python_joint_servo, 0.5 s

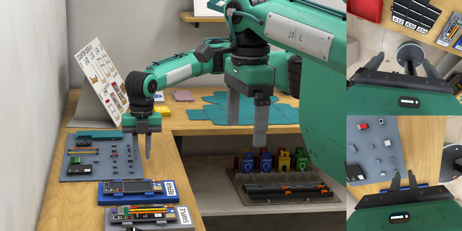R joints 82 75 -87 113 87 -86 138, 496 -417 60, -1 1 -100, -99 16 1, 22. L joints 126 48 -95 116 121 -99 69, 449 202 333, 0 0 -100, 0 -100 0, 110. Torso joints 551. Camera 845 1102 649, -27 -92 -29, -96 28 1
right.servo_j([1.437, 1.309, -1.526, 1.977, 1.513, -1.506, 2.404])
right.gripper.move(0.022)
left.servo_j([2.193, 0.846, -1.655, 2.023, 2.110, -1.732, 1.205])
left.gripper.move(0.110)
torso.move(0.551)

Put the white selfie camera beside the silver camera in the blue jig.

right.servo_j([1.396, 1.424, -1.488, 1.773, 1.531, -1.489, 2.084])
left.servo_j([2.193, 0.845, -1.655, 2.022, 2.110, -1.732, 1.204])
